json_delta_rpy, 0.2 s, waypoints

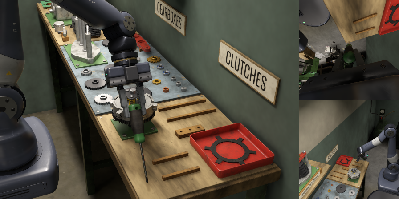R 378 -82 177, -3 -55 -83, 100 -5 -1, 33. Base. Camera 83 -880 715, 33 79 -51, 92 -39 0

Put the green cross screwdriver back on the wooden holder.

{"arm": {"position": {"x": 0.0, "y": 0.0, "z": -30.0}, "rotation": {"roll": -0.6, "pitch": -0.2, "yaw": 0.2}, "grip": 0.25}, "base": {"forward": 0.1, "left": -0.1, "turn_left": 0.0}}
